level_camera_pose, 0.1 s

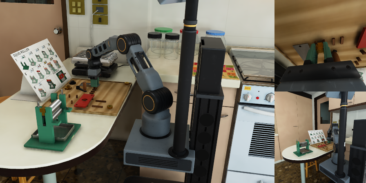R -243 630 1645, 0 100 0, -16 0 -99, 21. Base. Camera 1436, 1 38 93, 100 -2 0
R439657661500600500484500401021 B500500500

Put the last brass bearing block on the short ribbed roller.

R439649659500600500484500401000
